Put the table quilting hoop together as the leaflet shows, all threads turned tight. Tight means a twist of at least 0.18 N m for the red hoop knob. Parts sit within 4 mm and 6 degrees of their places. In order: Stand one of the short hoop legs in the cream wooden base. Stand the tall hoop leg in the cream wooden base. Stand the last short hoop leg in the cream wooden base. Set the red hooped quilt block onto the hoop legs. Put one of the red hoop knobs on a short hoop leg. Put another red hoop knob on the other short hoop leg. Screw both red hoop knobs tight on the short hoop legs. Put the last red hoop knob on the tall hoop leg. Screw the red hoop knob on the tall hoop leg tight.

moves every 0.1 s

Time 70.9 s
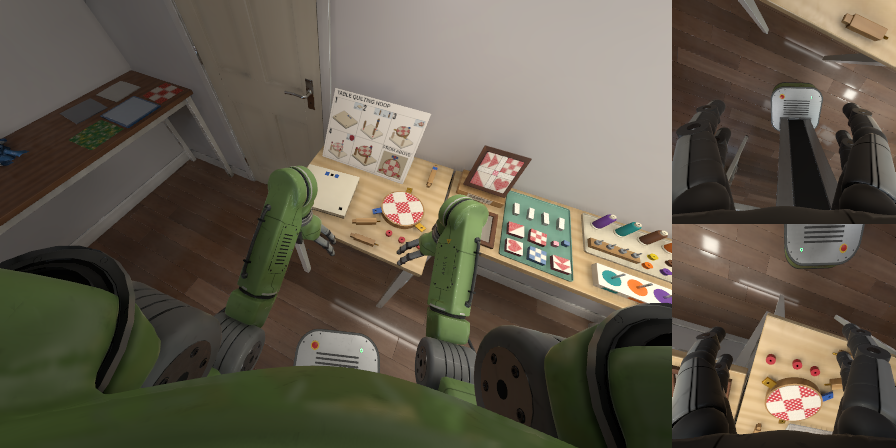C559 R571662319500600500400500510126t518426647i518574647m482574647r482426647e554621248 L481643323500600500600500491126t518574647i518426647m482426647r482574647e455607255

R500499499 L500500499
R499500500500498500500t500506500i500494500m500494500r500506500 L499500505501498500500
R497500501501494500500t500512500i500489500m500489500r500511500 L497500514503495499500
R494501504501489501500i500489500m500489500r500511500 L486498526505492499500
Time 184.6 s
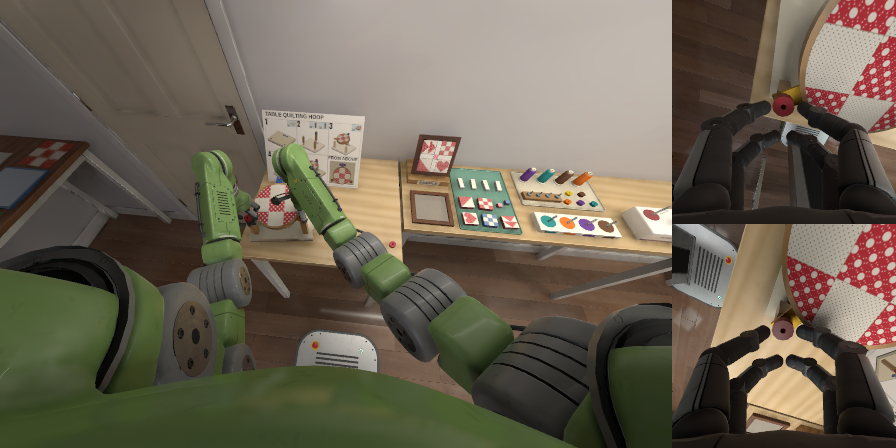C559 R475662362504600502450500587029t519477646i518522646m482510642r482491642e516609297 L424662355500600498597500526030t518523647i518477647m482487643r482513643e446607282

R496492506499445501500m500510503r500489503 L507491504495445497500m500491503r500509503
R494494504498446502500m500510504r500489504 L506496506494445494500m500494502r500506502
R494498502498446501500t500499500m500508503r500492503 L504501506494445492500
R493499501498445501500t500499500i500501500 L502504506495445491500t500500501r500502501
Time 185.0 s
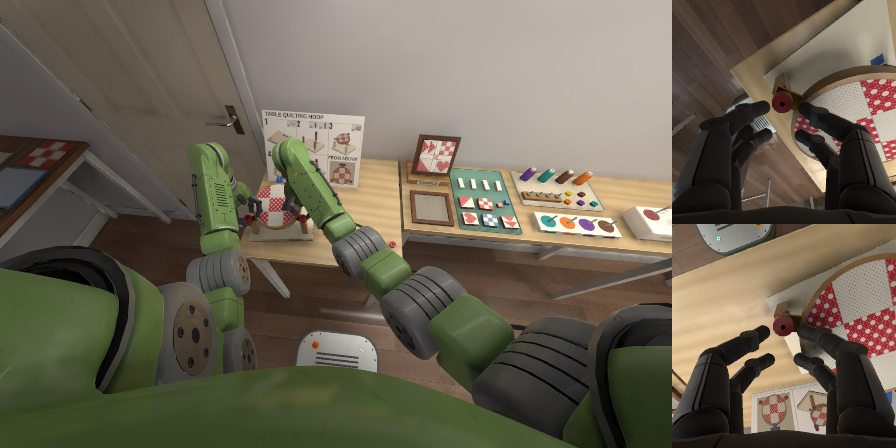C559 R473660364501600502403500526029t519477646i518523646m482520646r482480646e515606299 L427661357511599494549499587030t518523646i518476647m482478646r482522646e443608287

R492499499499445500500m500503501r500497501 L501505505497445492500m500499500
R493499496500446500500 L500504505499446493500m500499500
R494498495501445500500 L500503504501450495500
R495498494501445501500m500501500 L500501502501467498500
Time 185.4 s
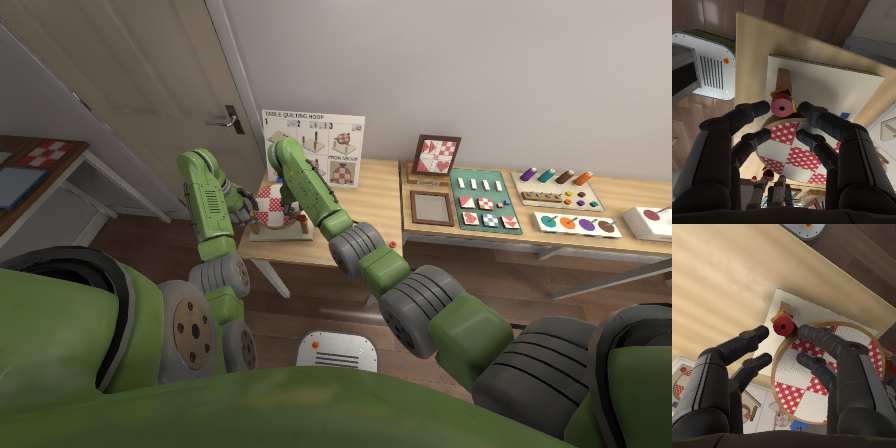C559 R470660364500600501413500450031t519476646i518524646m482523646r482477647e514604299 L427663360522597506475500597031t518523647i518476647m482477647r482523647e442616286

R496499492502446502500 L501500499500486500500
R498502491502446504500 Lr500501500
R499504492502445505500 L501500499500500500500
R500505492501445505500
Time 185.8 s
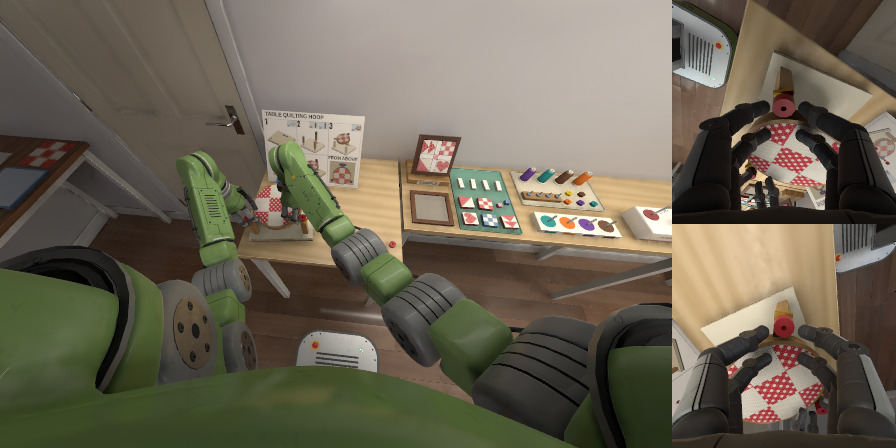C559 R468661361494600501474500403031t519476646i518524646m482523646r482477647e515607297 L427663361521597508463500593031t518523647i518476647m482477647r482522646e442618285

R501506491501446504500 Lr500502500
R502505491500447503500
R503504492499450502500 L501499499
R503501495500467501500 Lr500502501
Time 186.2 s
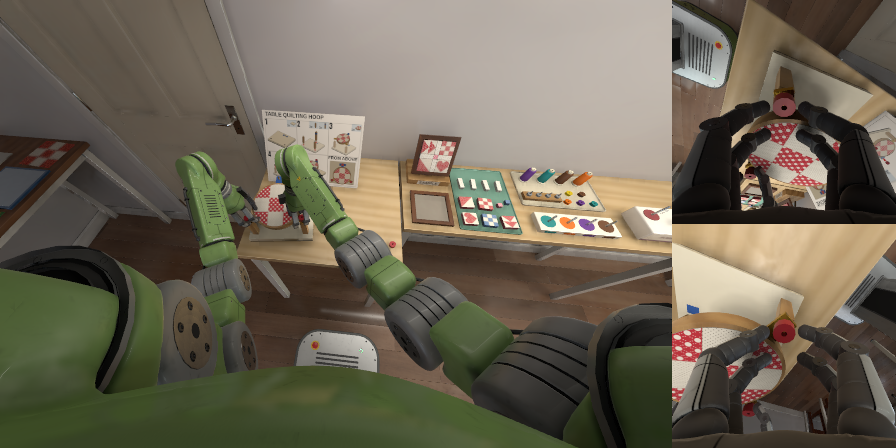C559 R468663358491599495548500412030t519478646i518524646m482523646r482477647e517607297 L427663361522597509464500593031t518523647i518476647m482477647r482523646e441618285

R501500497500486501500 Lr500502501
Rt499497501
R499500498 Lr500502501
Rt499496502
Rt499495502
Rt499499501i500498500m500498500r500503500 Lt500496500i500503500m500503500r500499501
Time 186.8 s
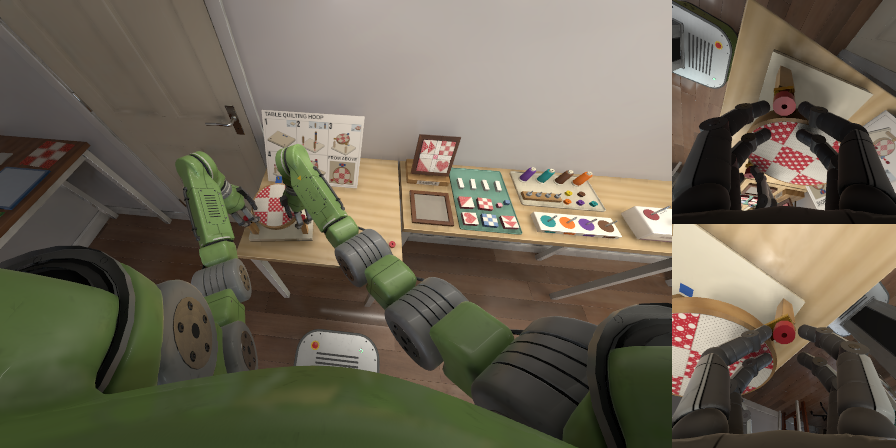C559 R468663358491599494558501418028t519479646i518524646m482523646r482477647e516607297 L426663361522597509464500593030t518523647i518476647m482477647r482523646e441617285

Rt500503501i500496500m500495500r500505500 L500500498t500494499i500505500m500505500r500496500
R499501497i500496500r500506500 L499500498t500494500r500495500
R499501497499501500500t500504501i500496500m500495500r500506500 L499500498500501500500t500495500i500505500m500505500r500495500
R500500498500502500500t499500500i500499500m500498500r500501500 L500500498500502500500t500501500i500501500m500504500r500495500
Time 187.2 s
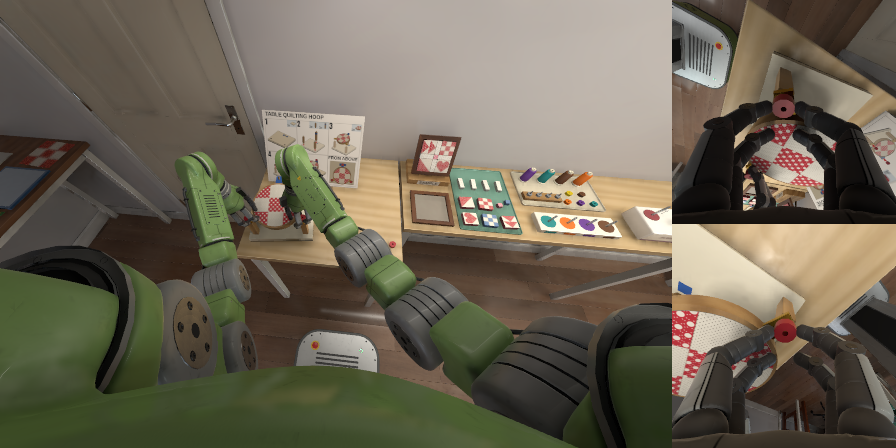C559 R468664358491599494557500418022t519483647i518521647m482518646r482483647e517607297 L426663361522597508465500593022t518518647i518480647m482482647r482518647e441617285

R501500499500506500500t500514494i500479492m500480492r500520491 L501500498500506501500t500486494i500521492m500520492r500481492
R501500500499513501500t500526486i500462479m500464480r500536479 L502500497500512502500t500473486i500538479m500535480r500465480
R500500503498530504500t500530483i500458474m500463476r500538475 L502500496500529504500t500469483i500541475m500536476r500465477
R500499505498547506500t500526486i500462479m500477485r500524485 L502500494500546506500t500473486i500536479m500522486r500478486
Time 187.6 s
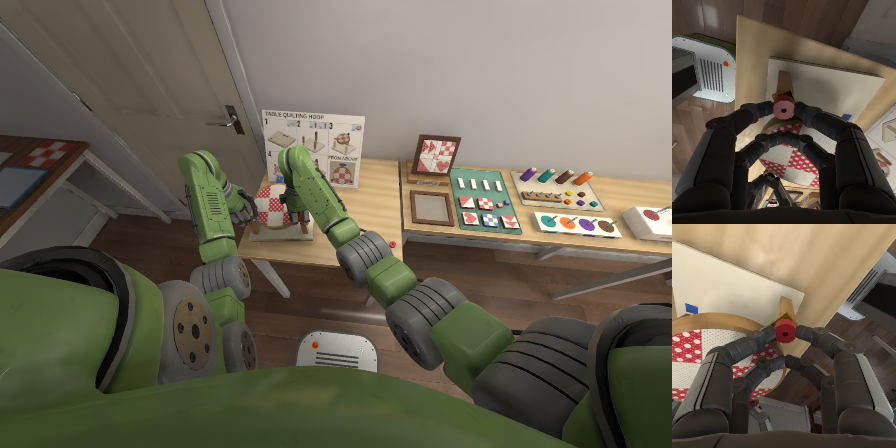C559 R467664359486599496530500405018t518485646i518519645m482506641r482496641e518608297 L427664359520598502493499600018t518516646i518482646m482495641r482505641e442616286

R502498506499556507500t500525488i500464482m500478488r500522488 L501500492501555508500t500475488i500535482m500520489r500480489
R503498505501557507500t500523489i500466483m500480489r500520489 L501500491502557508500t500476489i500533483m500518490r500482490
R504499504502557506500i500467484m500481490r500519490 L499500491503557507500t500477490i500532484m500518491r500483491
R504499503502558505500t500521490i500469485m500483490r500517490 L496500491504557506500t500478490i500531485m500517491r500484492
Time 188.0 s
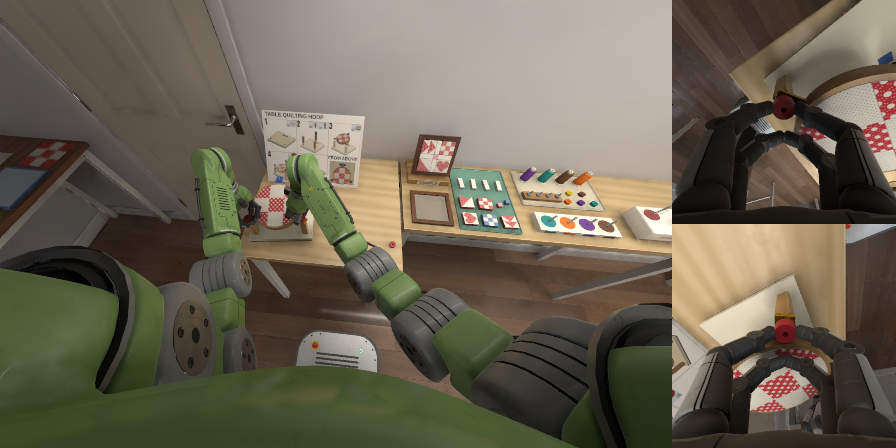C559 R468663362479597512451500413019t518485646i518519646m482506642r482496642e522616291 L426664356507600494568500573018t518517646i518482646m482495642r482506641e444610286

R505499503502558503500t500520492i500470487m500484492r500515492 L494500492505557504500t500479491i500530486m500516492
R505499503501558501500t500519492i500472488m500485493r500514493 L493500494505557502500t500480491i500528487m500514493r500486493
R506500502500558500500t500518492i500473488m500486493 L492500496504557501500t500480492i500526488m500513494r500487494
R506500501500558500500t500517492i500475489m500488494r500512494 L492500498504553501500t500481492i500525489m500512494r500488494
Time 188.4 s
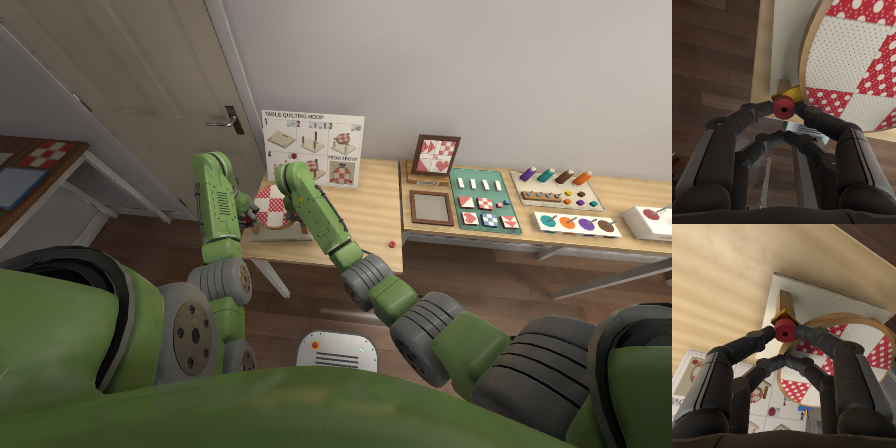C559 R471663364494597525403500477019t518484646i518519646m482506642r482495642e520618288 L422664355501600498600499501019t519517646i518482646m482495642r482506642e445608283

R506500499500558500500t501515494i500478492m500491496r500509496 L495499499502534501500t500482493i500524490m500511495r500489495
R507500498499557500500t501514494i499479492m500492496r500507496 L498499499501513500500t499483493i500522491m500509495r500491496
R507500498497557502500t501513495i499481493m500493497r500507497 Lt499484494i500521492m500508496r500492497
R507501497495558504500t500513495i499482493m500494497r500506497 Lt499485494i500520492m500507497r500493497
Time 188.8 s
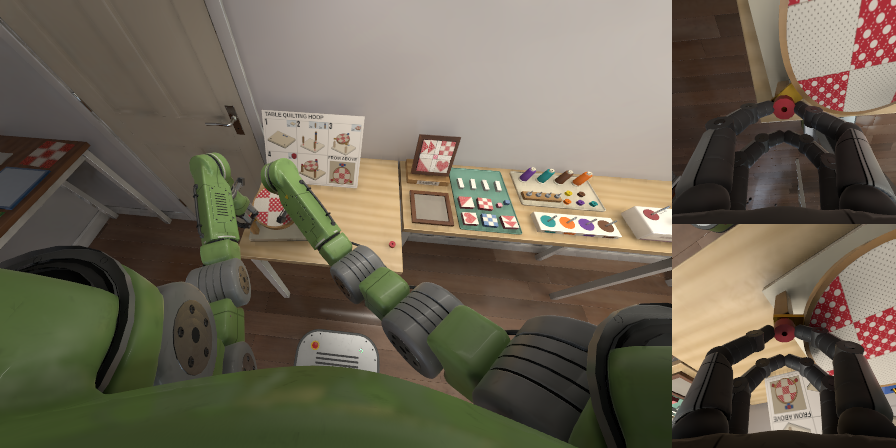C559 R474663363512598519417499555019t519483646i518519646m482506643r482495643e514613291 L422665355500600499598499480019t519517647i518482646m482495642r482506642e445608282

R507501496494558506500t500513495i499483494m500495498r500505498 Li500519492m500506497r500494497
R507501495494555508500i499485495 Lt500486495i500518494m500505498r500495498
R505501496496536506500t500513495m500496498r500504498 Lt500487495i500517494m500504498r500496498
Ri499486495 Li500516494
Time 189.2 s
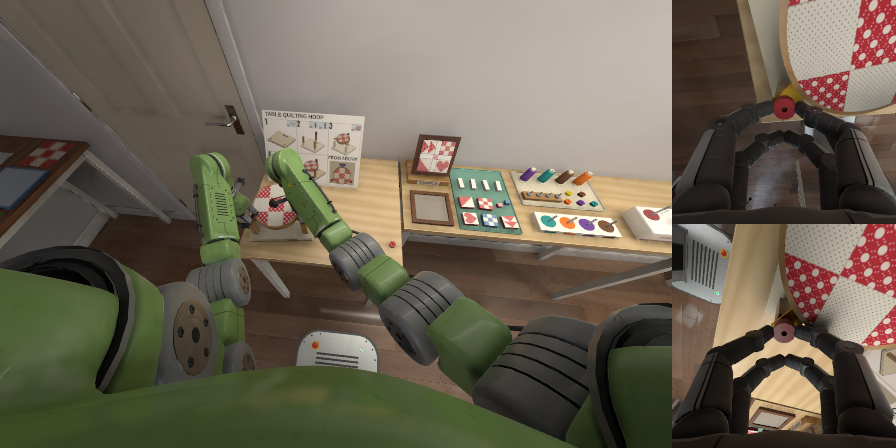C559 R475664361511599504465500593020t518483647i518519646m482507643r482495643e514609296 L422664355500600499598499480019t519518647i518482647m482494643r482507643e445607281

R502500499t500512495m500497498r500503498 Li500515495m500503499r500497499
Ri499487496 Lt500488496i500514495
R501500499500500500500t500509497i499490497m500498499r500502499 Lt500491497i500511496m500502499r500498499
R501499499501500498500t500503499i500496499m500499500r500501500 L500499499500499501500t500497499i500504499m500501500r500499500
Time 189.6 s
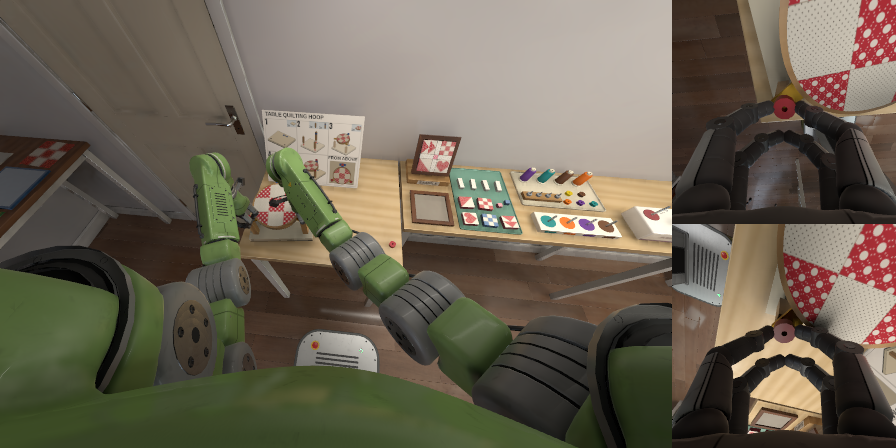C559 R476664361511599504465500594020t518483647i518519646m482507643r482494642e514609296 L422664355500600499598500480020t519518647i518482647m482494643r482507643e445607282

R501499499501499497500t500499500i500501500m500500501r500500501 Lt500501500i500499500m500500499r500501500
R501498500500499499500t500499500i500501500m500501500r500499500 L500498498500498500500m500499500r500501500
R501498500499497502500t500498500i500502500m500502500r500498500 L500498498500496500500t500501500i500498500m500498500r500502500
R501497500499491503500t500498500i500502500m500503500r500497500 L502497499500490500500t500501499i500497500m500497500r500502500
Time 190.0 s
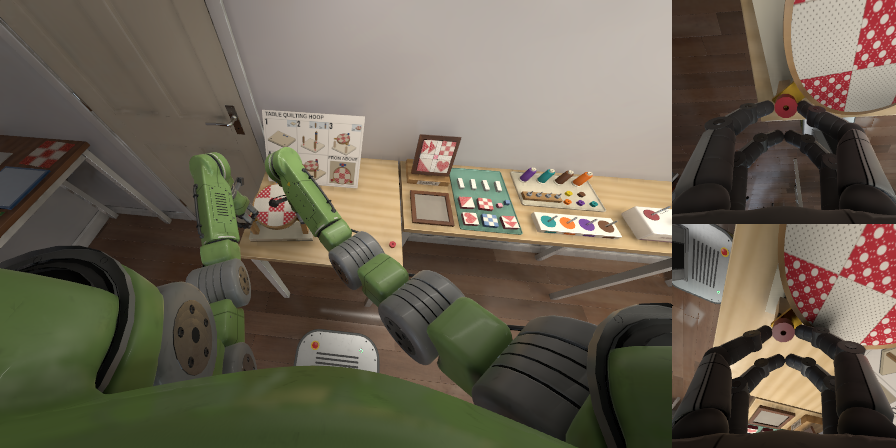C559 R476664362511599504461500592024t518480647i518520646m482509643r482493643e514608296 L422664354500600499599500484025t519521648i518480647m482492643r482509643e446607281

R500497501499482502500t500495500i500506500m500508501r500492501 L504496499500481500500t500504499i500494500m500492501r500508501e500498501
R498495503499465502500i500508500m500511502r500488502e502501499 L507494499500465500500t499504499i500496500m500488502r500511502
R495493503498450502500t500498500i500509501m500510503r500488503e502501500 L508493500500450500500t499503500i500498500m500488503r500511503
R493493502497443502500i500510501m500508502r500491502e502499503 L508492502500443500500t499500500m500491502r500508502
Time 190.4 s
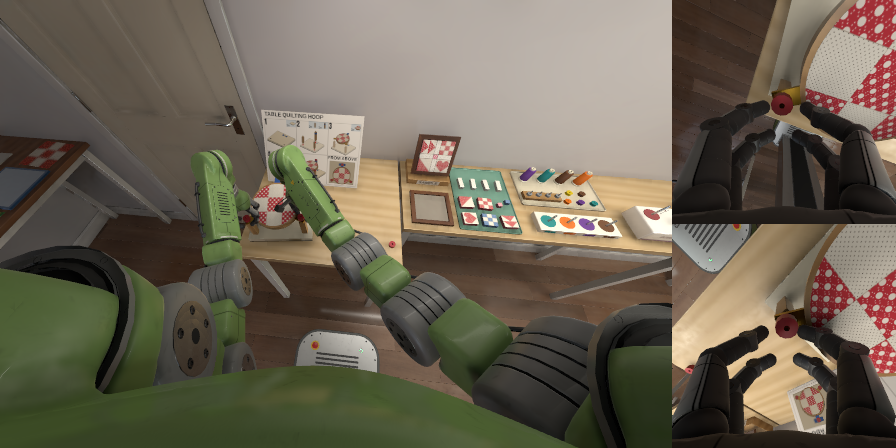C559 R474662363505600507419501559034t518476647i518525646m482519646r482481645e515609296 L424662355500600499592500539032t518525647i518476647m482481645r482519645e445608281

R491491503496441502500i500509501e500492505 L507491504500442499500t500499500r500505502
R493495502498441501500i500500501r500497501 L507495505497442496500m500497501
R493497500501442501500i500495500 L505497507495441493500
R495503496506442502500i500493500 L503501507495441489500r500501500
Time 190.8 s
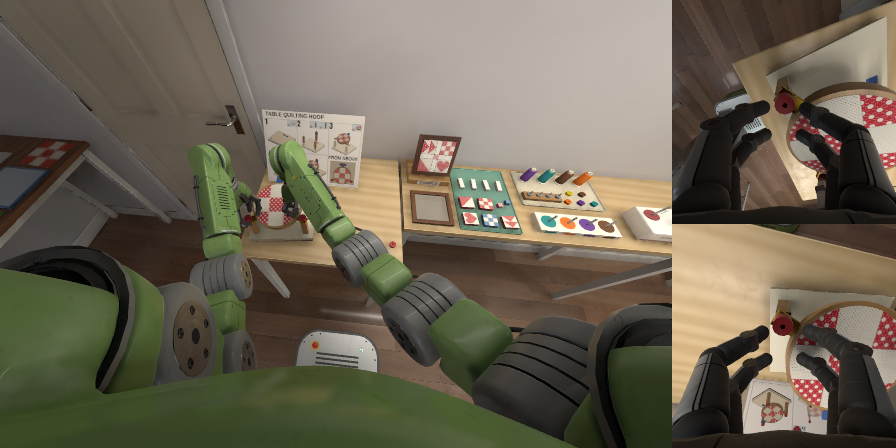C559 R471660364498600507402500479035t518476647i518527647m482523646r482477647e516607297 L427660358509600497532500595032t518524647i518476647m482477646r482523647e445610286

R495505495510442504500m500501500r500499500 L500504507498441486500
R497507492512442507500 L498505505501442485500
R498504491511442510500 L497504503504442485500
R499504491507442511500 L496503501506442487500e501525474
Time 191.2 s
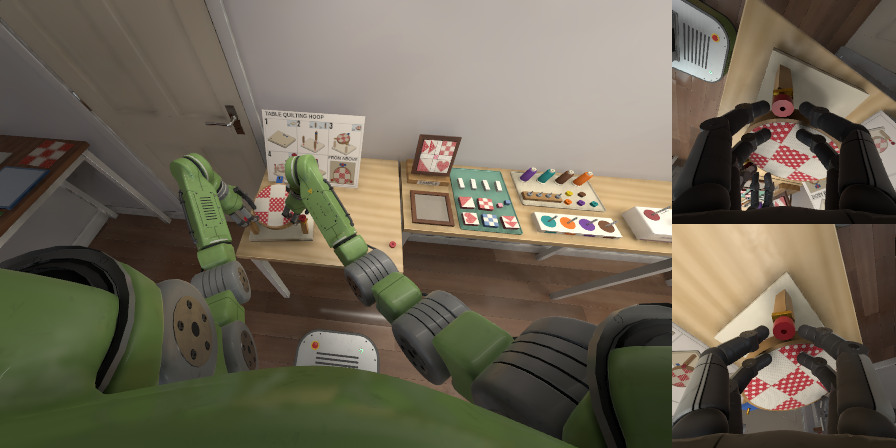C559 R468663362478597513450500413031t518476647i518524647m482523646r482477647e522617290 L426662361526596515451499587032t518524647i518476647m482477647r482523647e441619284

R500502493504446509500 L496502501508446489500
R501502496502466505500 L498501501506465493500
R501501498501486502500 L500501500502485497500
hold
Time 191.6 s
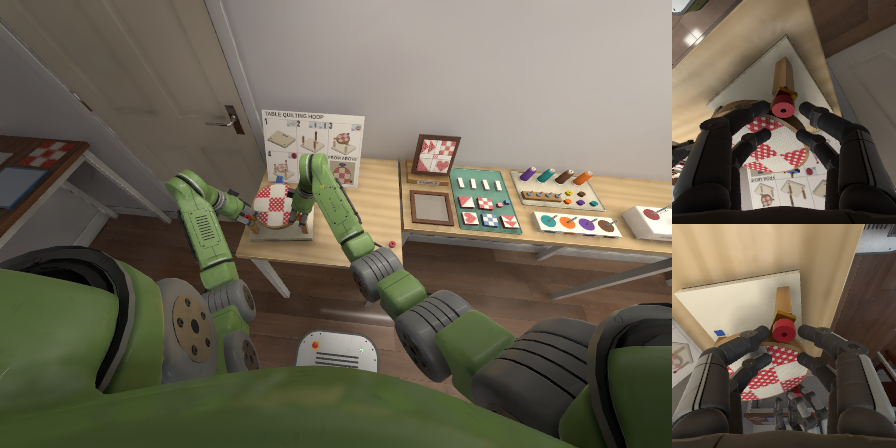C559 R468663361468595504490500401031t518476647i518524647m482523646r482477646e525617292 L424663362523592531420500559032t518524647i518476647m482477647r482523647e443625275

L500500499
hold
hold
R501500499499500496500t500504499i500497500m500498500r500502500 L502499499498500502500t500497500i500504500m500503500r500497500
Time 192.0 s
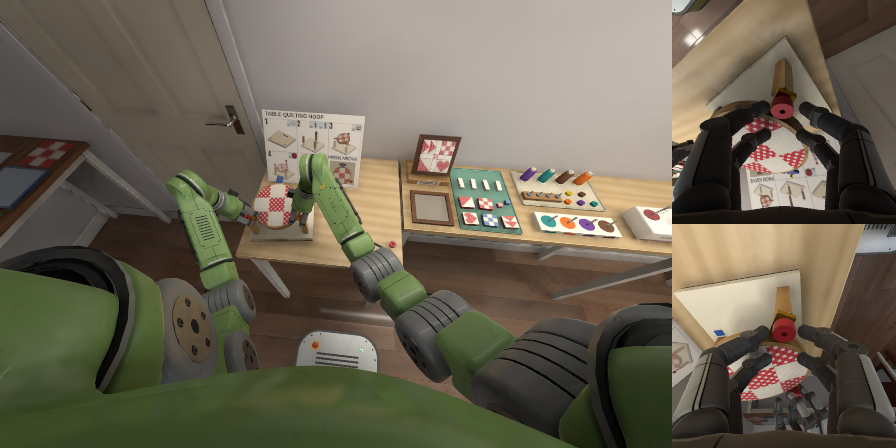C559 R468663360468595504490500401031t518476647i518523647m482523646r482477646e526617292 L425663362523592531420500559031t518524647i518476647m482477647r482523647e443625275

R500500499499500494500t500506499i500495500m500496500r500504500 L503500500495500504500t500495500i500506500m500505500r500495500
R499500499500500495500t500506500i500495500 Lr500495500
Rt500505500i500495500m500496500r500504500 L502500500498501501500t500495500i500506500m500505500r500495500
Rt500499500i500500499m500496500r500504500 Lt500499500i500503499m500501500r500499500
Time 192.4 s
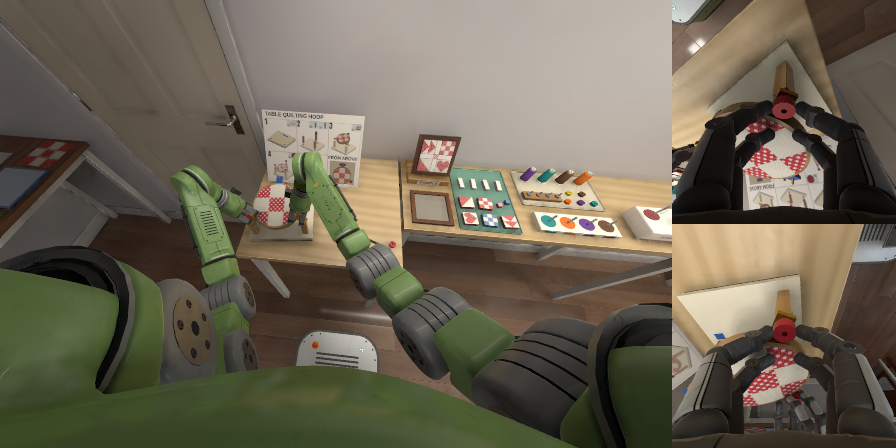C559 R468664361474597503490501401022t518482647i518520647m482519646r482481646e523615293 L425663362520594526420500560022t518519647i518480647m482482647r482518647e443624277

R501500499m500496501 Lt500485494i500524490m500521491r500479491
R501500499500501500500t500515494i500479492m500482493r500518493 Lt500472485i500541475m500538477r500462477
R501500499t500529486i500461479m500465480r500534480 L500500499t500468481i500546469m500541472r500459472
Rt500534481i500455471m500461472r500539473 L500499499t500471484i500542473m500526482r500473482
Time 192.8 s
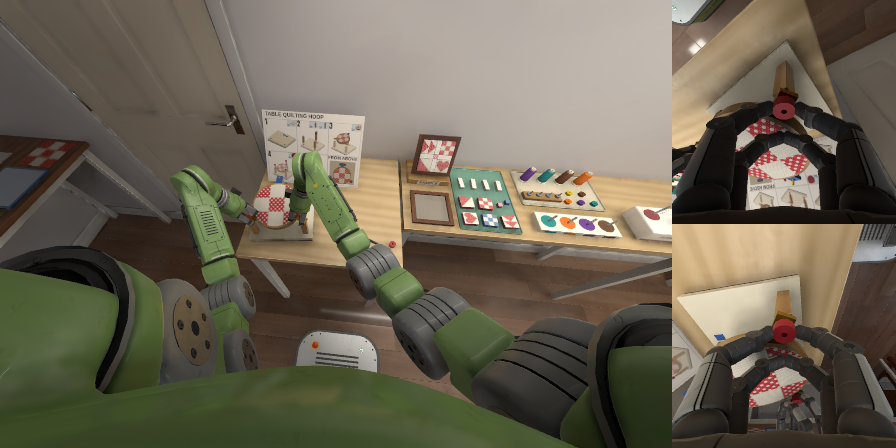C559 R468664361474597503489500401019t518484646i518518646m482505641r482495641e523615293 L425664362521594526420501560018t518517645i518482646m482495641r482505641e443624277

Rt500530483i500458475m500474482r500526483 Lt500472486i500541476m500525485r500475485
Rt500528486i500460478m500477486r500523487 Lt500474487i500540477m500524486r500476486
Rt500526487i500462480m500479488r500521488 Li500539478m500523486
Ri500463481m500480489r500520489 Lt500475488i500538479m500522487r500478487
Rt500525488i500464481m500481489r500519489 Lt500476489i500536481m500521488r500479488
R501499499500504501500t500534481i500453469m500469478r500530479 L501499498500505501500t500467482i500547468m500532477r500468477
R502499500500513502500t500537476i500449462m500465472r500534473 L502499498500513501500t500464477i500551461m500536471r500464471
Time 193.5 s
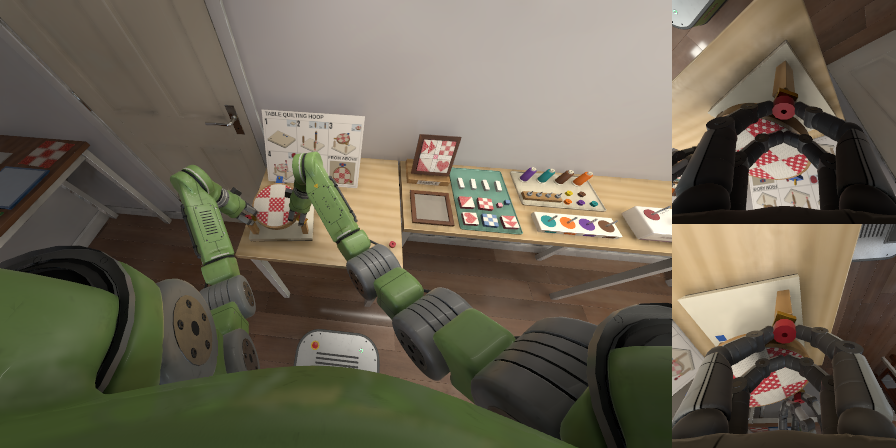C559 R468664361474596504485500401018t518484646i518518646m482505641r482496641e523615292 L425664362521594525423500564018t518516646i518482646m482495642r482505642e443624277

R502499501501522503500t500538475i500448461m500464471r500535472 L502499498500523501500t500463477i500552460m500537470r500463470
R503499502502530504500t501538476 L502499497499531501500
R503499501502535504500 L503499496499535502500
R503499501502536503500 L503499496499536504500
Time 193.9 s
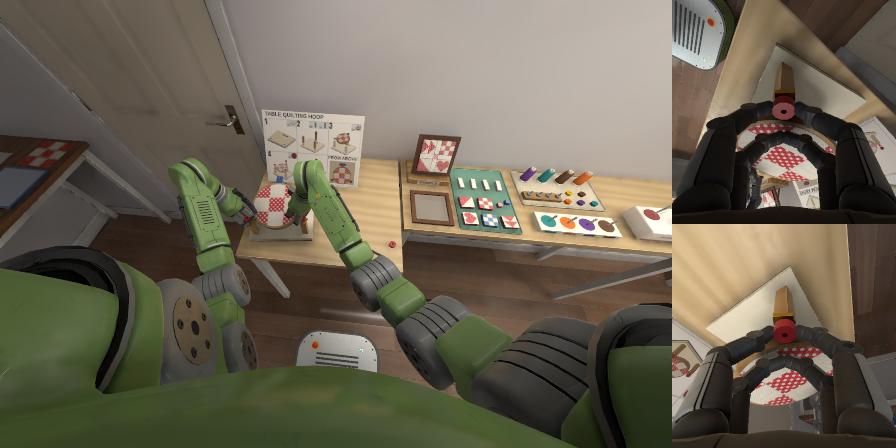C559 R468664362474595518444500417018t519485646i518518646m482505641r482496641e525620287 L426664361528595513458500591017t519516645i518482646m482496641r482505642e440620282

R503499501501536502500 L503500495499537505500
R503499501501536501500 L502500495499537506500
R503499501500536500500 L502500495500537506500
R503500500499537499500 L501500494501537507500
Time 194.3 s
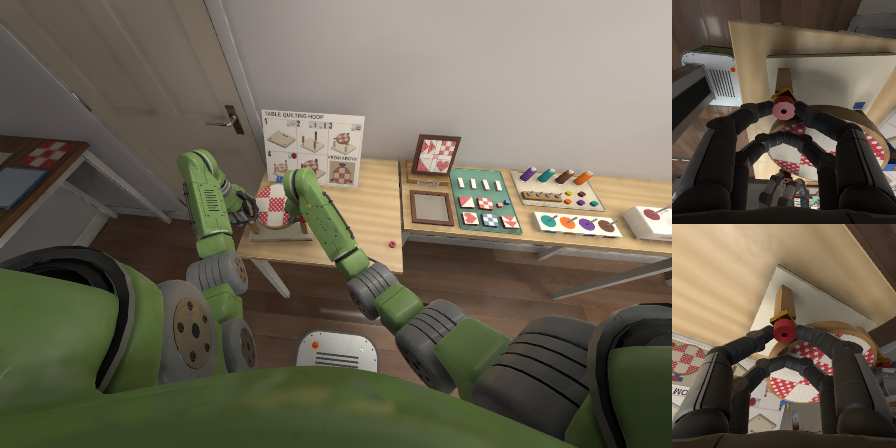C559 R470664364485594529411500455018t519484646i518518646m482505641r482496641e523622284 L427664359523597498509500600018t519516645i518482646m482496641r482505642e440613288

R503500500499530500500 L501499495501530506500
R502499499499517500500 L500499497500517503500
R501499499500507500500 L500499498500507501500
hold
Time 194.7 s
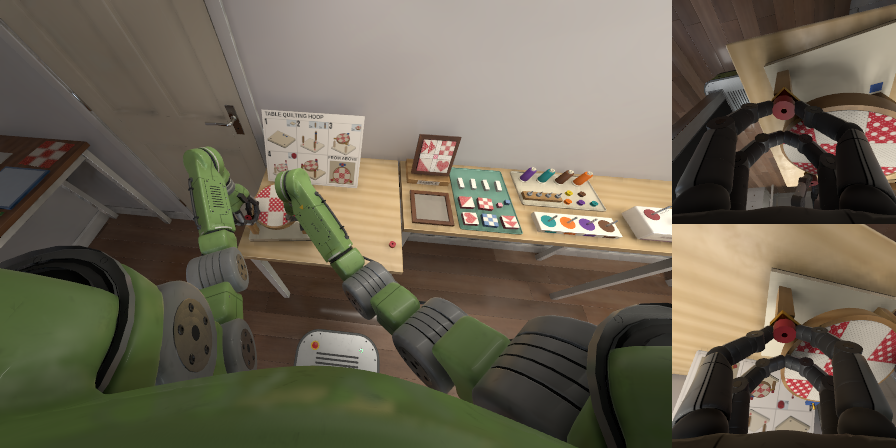C559 R471664364493595531403500476018t518484646i518518646m482505641r482496641e521621284 L427664358518598494531500595018t519516645i518483646m482496641r482505642e441611289

hold
R500499499500499500500t500530483i500458474m500472480r500528481 L500499499500499500500t499471484i500543473m500529479r500470479
R500499499500498500500t500511496i500484494m500489495r500511495 L500499499500497500500t500489496i500517494m500511495r500489495
R500499499500497500500t500499500i500500501m500500501r500500501 L500499499500496499500t500501500i500500501m500500501r500500501
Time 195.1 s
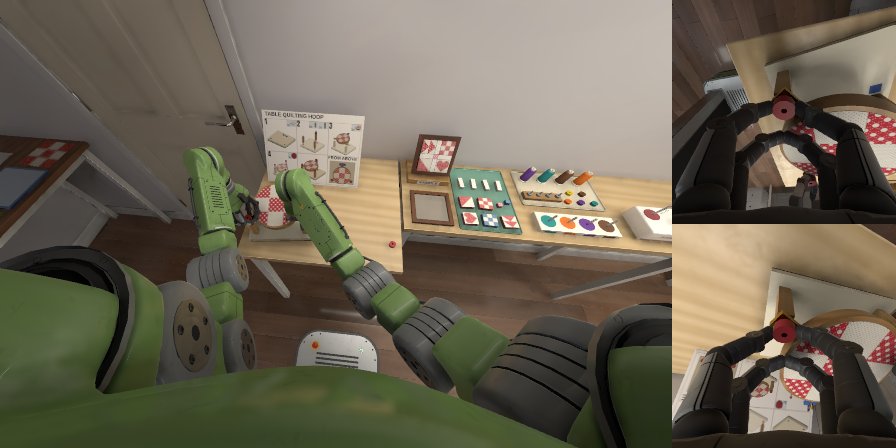C559 R471664364492595531404500473019t518483646i518518646m482506642r482495641e521621284 L427664358519598494528500596019t520517646i518482647m482495642r482505642e441611289

R500499499500496500500i500501500m500501500r500499500 L500499499500496499500t500501500i500499500m500499500r500501500
R500499499500496500500t500499499i500501500m500501499r500499499 L500499500500496499500t500501499i500498499m500499499r500501499
R500499499500496500500t500499499i500502499m500501499r500499499 L501499500500495499500t500501499i500498499m500499499r500501499
R501499499500496500500t500495500i500505500m500507501r500492501 L501498499500495499500t500505500i500495500m500493501r500507501
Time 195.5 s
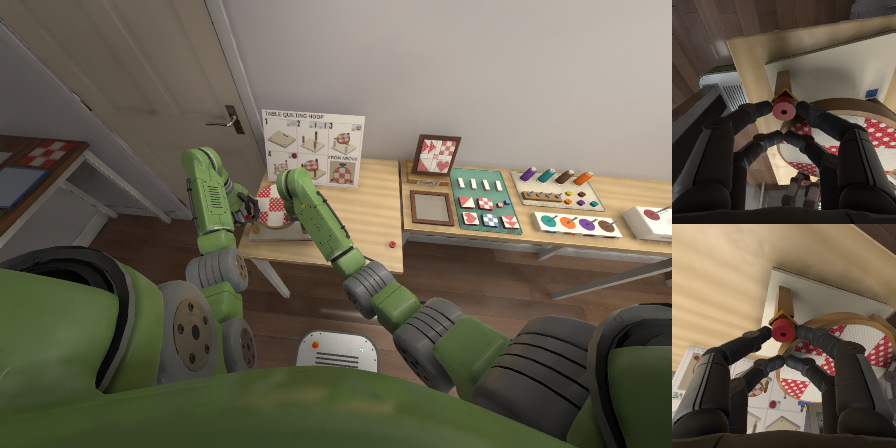C559 R470664364490595530406501467024t518480646i518520646m482508642r482493641e522621284 L427664358521598495522500598024t519520645i518479646m482493642r482508642e441611289

R501498499500496501500t501493500i500507500m500512503r500487503 L502498499500496499500t499507501i500494500m500487503r500513503
R501497498500497501500i500504500m500514503r500486504 L502497499500497500500t499505501i500496500m500486503r500514503
R501496498500498500500t500498500i500501500m500511503r500489503 L501496499500497500500t499501501m500488503r500511503
R501494499m500507502r500493502 L501494499r500507502
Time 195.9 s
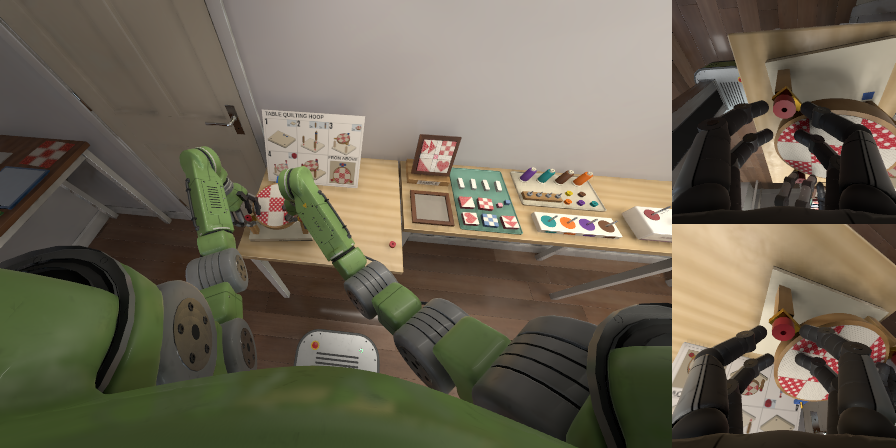C559 R470663364489595530407500464035t518474646i518525646m482522645r482479645e522621284 L427663358521598496518500598034t518525647i518475647m482478646r482522646e441611289

R501491499500499500500r500496501 L501490499m500496501
R501484499m500502501r500497501 L501484499
R504479498 L503478499500499500500
R519478496501504501500 L517473499501494500500t500501500r500501500
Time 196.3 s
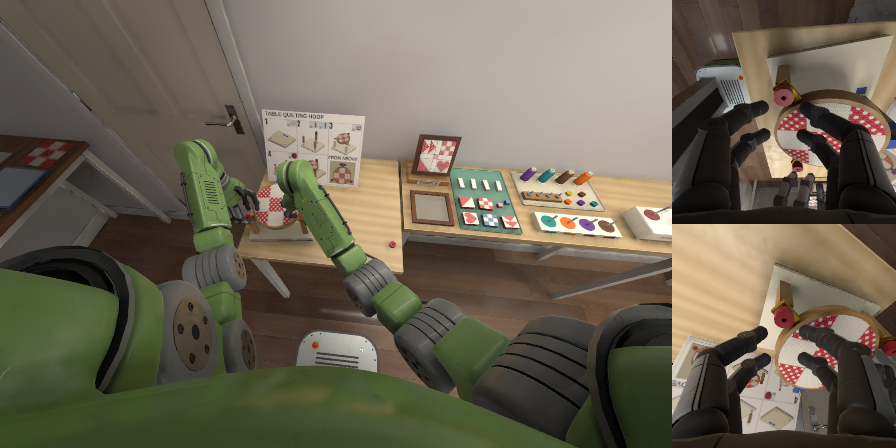C559 R471656363488595530407500463034t518475646i518525646m482524647r482475646e522620285 L428656358521598497516500599033t518524647i518475647m482476646r482524647e441609289

R538482494501507502500m500501500 L534473498501488501500
R556488491501510503500 L553479497501482502500
R567494490501512503500 L565486497501478502500
R571500490501512503500 L571494497501476501500
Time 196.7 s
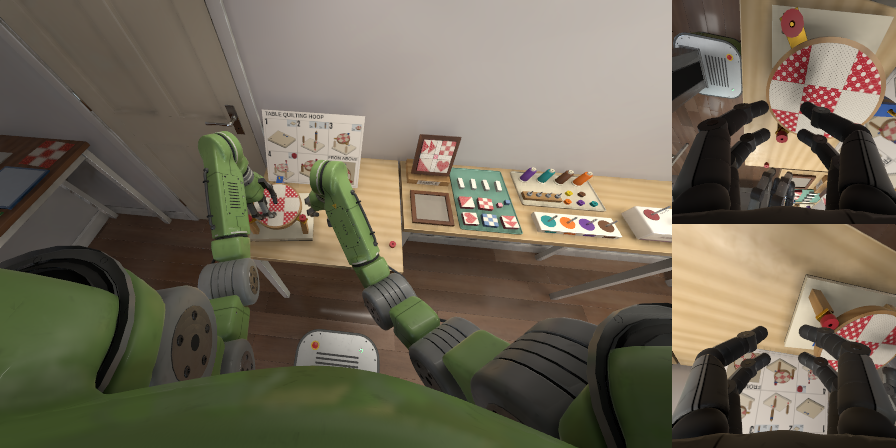C559 R494652361489594533403496477034t518475646i518525646m482525647r482475646e532626279 L450649359518598504489498599034t518525647i518475647m482476646r482525647e448611284

R570502491501512503500 L570500498501477500500
R569504491500512502500 L569505497500477499500
R568504490500512501500 L569507497500478499500
R568505490500511500500 L568509496500478499500
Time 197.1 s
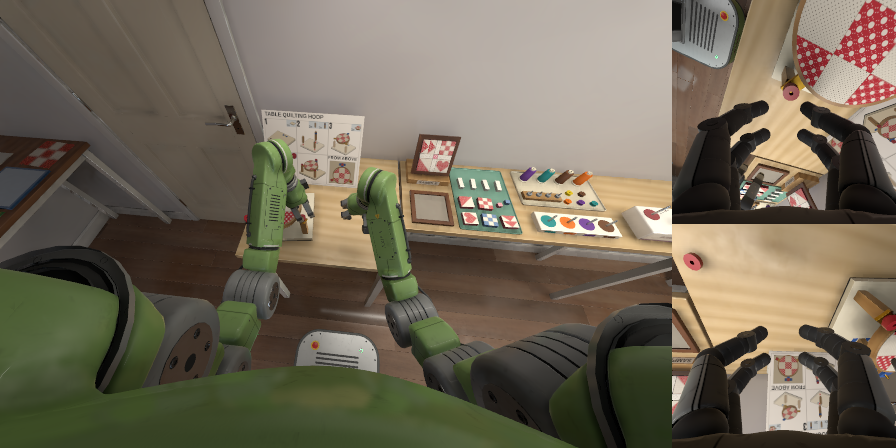C559 R523653357491593536400493493034t518475646i518525646m482525647r482475646e545631270 L478651358515598511458497591034t518525647i518475647m482476646r482525647e458619281

R569505490500511500500 L568511496499478499500
R570505490500511500500 L568514496499479500500
R570506490500512500500 L568516496499479500500
R570506491500512500500 L567518496499479499500
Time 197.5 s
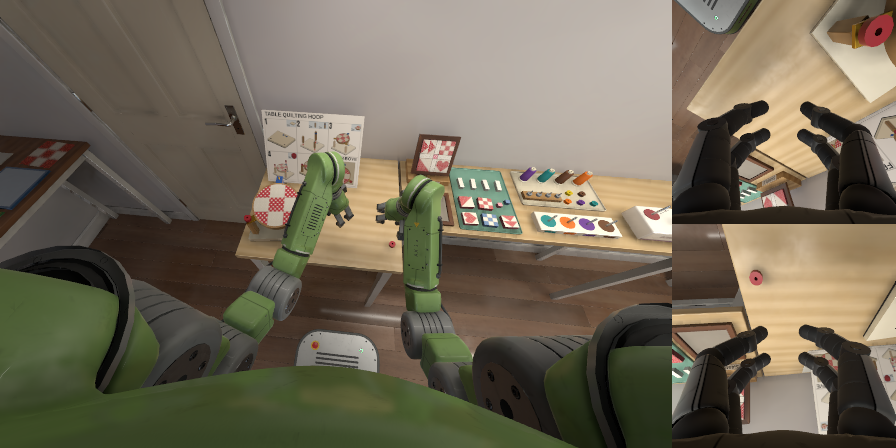C559 R551655354495593537401491509034t518475646i518525646m482525647r482475646e552634263 L506657357511599513432498574034t518525647i518475647m482476646r482525647e467624283

R569506491499512500500 L566520495499479499500
R568506491499512499500 L565522495499480499500
R568506490500512498500 L564523496498480499500
R568506490500512498500 L563525496498480499500
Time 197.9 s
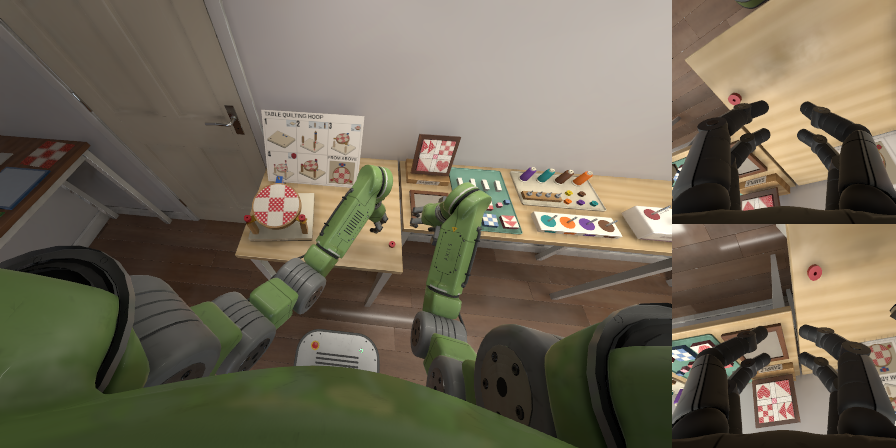C559 R580658350502593537404492525034t518475646i518525646m482525647r482475646e557634261 L533667355507599513414499551034t518525647i518475647m482476646r482525647e481624287

R568506490499512498500 L561527495498480500500
R569506491499512498500 L554528495498481500500
R568506491500513497500 L543526497498484499500
R567505491500514496500 L529522498499490499500
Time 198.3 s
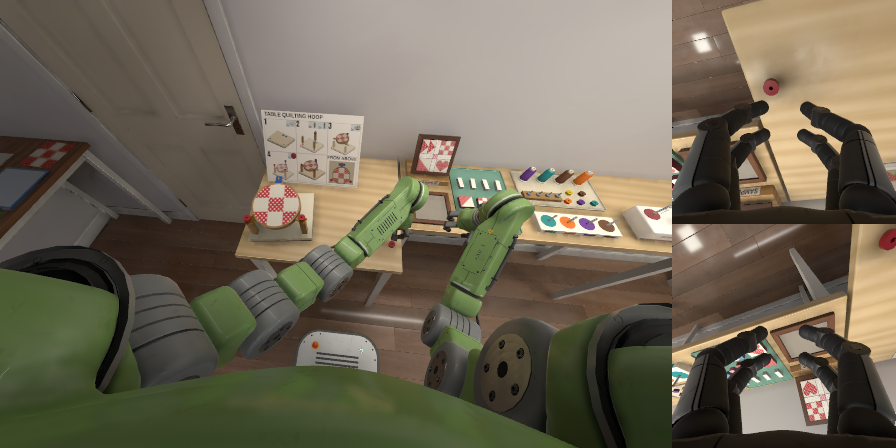C559 R608661347510593535410494542034t518475646i518525646m482525647r482475646e564633264 L554678353502599511404499528034t518525647i518475647m482476646r482525647e495617292

R564504490500514496500 L516516498500495499500
R557503491500514496500 L507510499
R548503493500513496500 L501506500
R533502495500511496500
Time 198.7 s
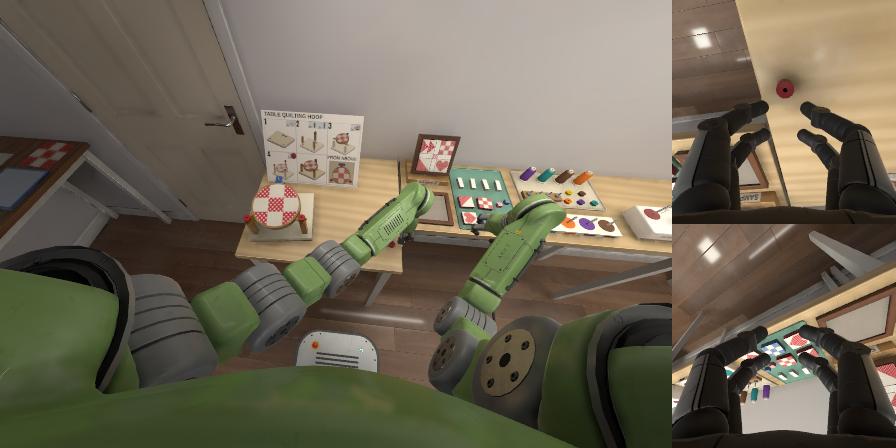C559 R632663344520593532419498558034t518475646i518525646m482525647r482475646e572631267 L558682353503599511403500526034t518525647i518475647m482476646r482525647e499614294

R519500497500509496500
R507499499500506497500 L498499499
hold
hold
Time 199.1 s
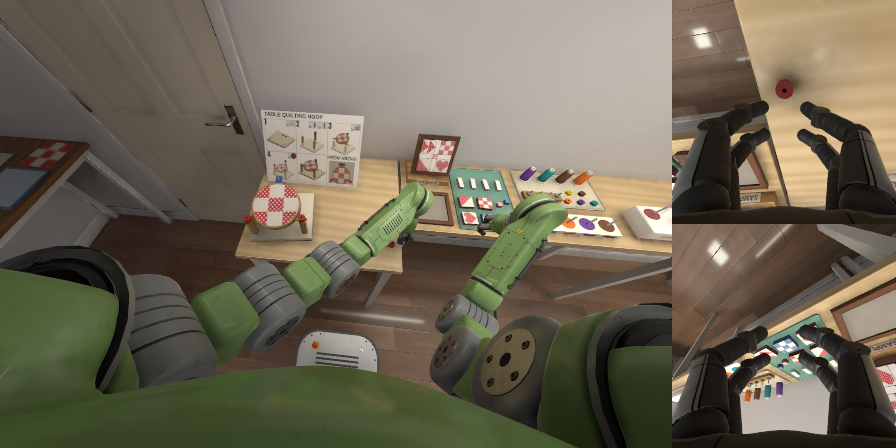C559 R635663344525592530423500564034t518475646i518525646m482525647r482475646e573631268 L558682353503599512403500526034t518525647i518475647m482476646r482525647e499614294

R499499499
hold
R499499499
R498499499 L498500500
R496499499 L497500500
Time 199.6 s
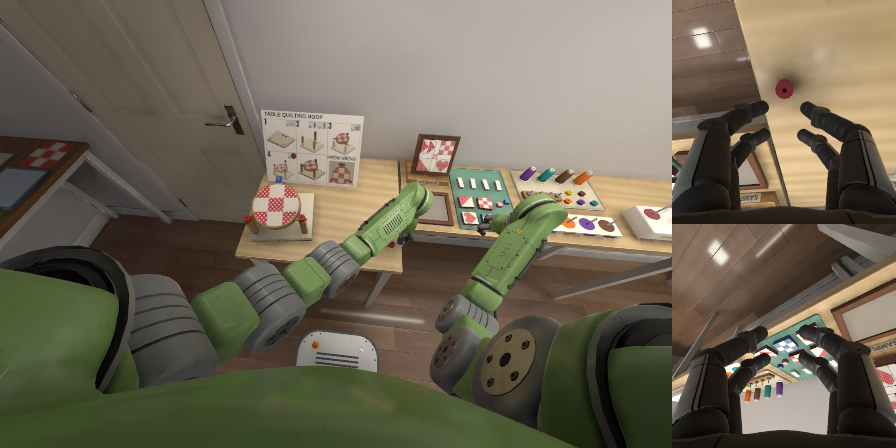C559 R635663344525592530423500564034t518475646i518525646m482525647r482475646e573631268 L558682353503599512403500526034t518525647i518475647m482476646r482525647e499614294

hold
hold
hold
L497502497500494500500
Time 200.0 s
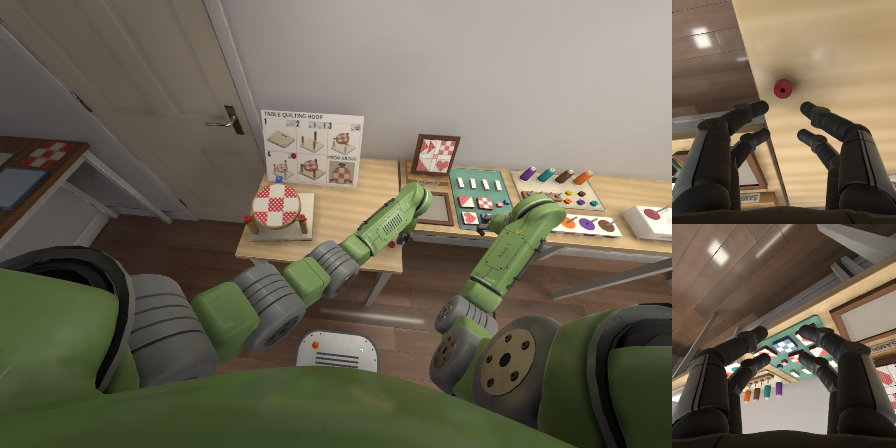C559 R635663343525592530423500564034t518475646i518525646m482525647r482475646e573631268 L557683354503599512403500526034t518525647i518475647m482476646r482525647e499614294

L496507496500489499500
L496512495500488499500
L497514496500490500500
L498514497500493500500
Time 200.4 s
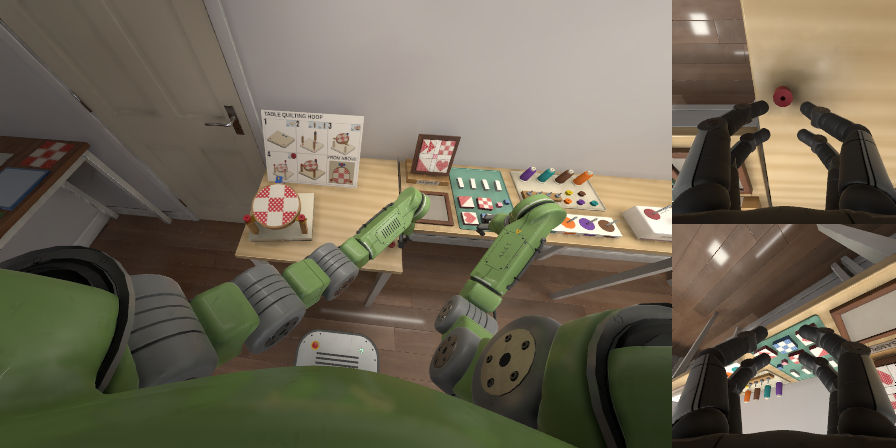C559 R635663344525592530423500564034t518475646i518525646m482525647r482475646e573631268 L556687352501599512401500511034t518525647i518475647m482476646r482525647e498615293

L499513498
L499510498
L499505499
L499502499
